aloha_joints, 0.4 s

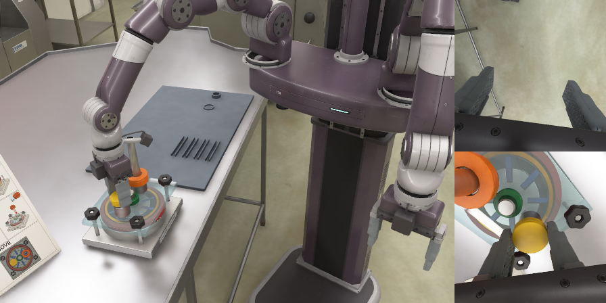R joints 14 51 27 62 0 40 0, 533 -302 941, 0 0 -100, 24 97 0, 45. L joints 21 26 27 108 0 19 -21, 377 311 993, 0 0 -100, 0 100 0, 94. Torso joints 831. Base. Camera 1035 423 1630, -65 -51 -56, -60 80 -3
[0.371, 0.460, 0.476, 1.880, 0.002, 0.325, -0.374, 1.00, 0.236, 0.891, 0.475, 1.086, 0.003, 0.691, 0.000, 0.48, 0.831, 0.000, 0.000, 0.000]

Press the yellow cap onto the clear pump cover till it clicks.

[0.371, 0.460, 0.476, 1.880, 0.002, 0.326, -0.373, 1.00, 0.236, 0.895, 0.478, 1.085, 0.003, 0.682, 0.000, 0.37, 0.831, 0.000, 0.000, 0.000]
